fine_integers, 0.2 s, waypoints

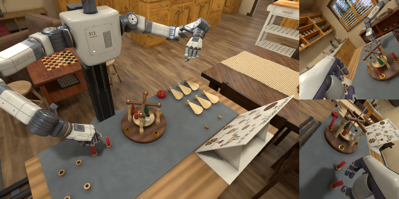R 546 -302 118, 0 0 -100, 26 96 0, 26, tips 15 26 125, 23 67 126, 7 67 125, -10 40 66, -22 39 59. L 517 295 290, 19 -36 -91, -43 81 -41, 18, tips 17 -24 107, 17 -70 108, 7 -44 74, -10 -40 66, -21 -39 59. Base. Camera 1019 -356 746, -57 46 -68, 61 79 2
54558,-30239,11827,4197,31118,51,2640,1510,2573,12456,2340,6700,12562,685,6726,12500,-997,4030,6562,-2163,3942,5918,51678,29528,28974,-7227,28906,-6153,1778,1672,-2398,10664,1714,-6958,10768,660,-4395,7375,-1010,-3997,6584,-2132,-3933,5941,0,0,0

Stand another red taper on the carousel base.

54607,-30196,11498,4219,31109,55,2637,1517,2570,12451,2342,6695,12564,676,6802,12499,-1003,4023,6553,-2136,3942,5892,51685,29501,28988,-7227,28905,-6149,1802,1667,-2393,10670,1625,-6986,10708,661,-4376,7296,-1018,-3997,6551,-2099,-3937,5943,1,0,0
